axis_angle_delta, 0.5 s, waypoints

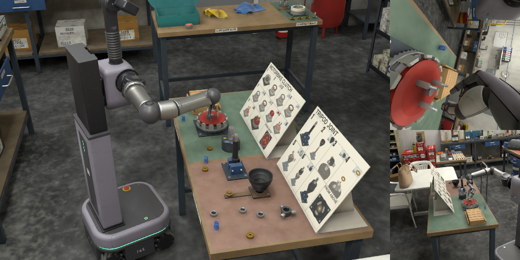R 396 -297 114, 65 26 -72, -34 94 3, 12, tips 12 22 105, 13 57 106, 6 37 62, -8 34 55. Base. Camera -546 -1923 1123, 40 76 -52, 88 -48 -2

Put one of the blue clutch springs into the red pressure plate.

position: 0.0 0.0 2.0; gripper: 1.1; thumb: 0.0 0.0 0.0; index: 0.0 0.0 0.0; middle: 0.0 0.0 0.0; ring: 0.0 0.0 0.0
base: 0.0 0.0 0.0
